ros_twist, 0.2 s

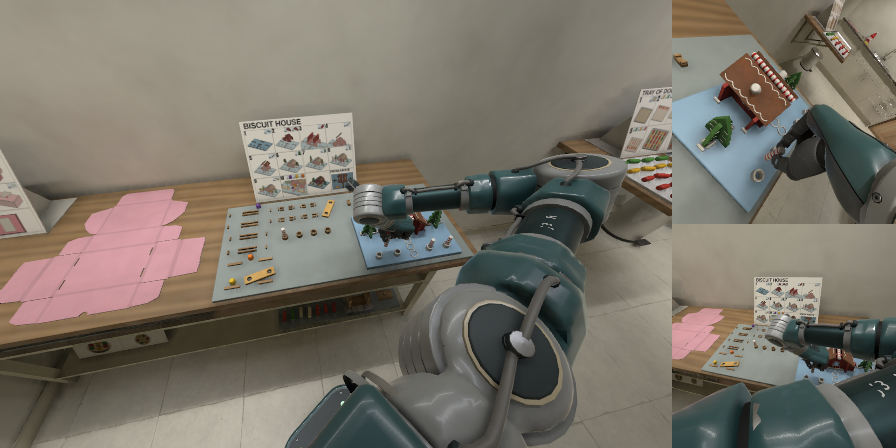R 299 -453 106, 0 -2 -100, -25 -97 2, 2, tips 16 32 125, 16 54 126, 6 44 65, -10 42 58, -22 41 53. Base. Head -43 49. Camera 108 -59 631, 48 -45 -75, -68 -73 0

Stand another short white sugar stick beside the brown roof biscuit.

twist: {linear: {x: -0.098, y: -0.062, z: -0.019}, angular: {x: 0.01, y: 0.00, z: -0.21}}
gripper: {position: 0.000}
thumb: {thumb_x: 0.000, thumb_y: 0.000, thumb_z: 0.000}
index: {index_x: 0.000, index_y: 0.000, index_z: 0.000}
middle: {middle_x: 0.000, middle_y: 0.000, middle_z: 0.000}
ring: {ring_x: 0.000, ring_y: 0.000, ring_z: 0.000}
little: {little_x: 0.000, little_y: 0.000, little_z: 0.000}
cmd_vel: {linear: {x: 0.000, y: 0.000}, angular: {z: 0.00}}
head: {pan: 0.00, tilt: 0.00}
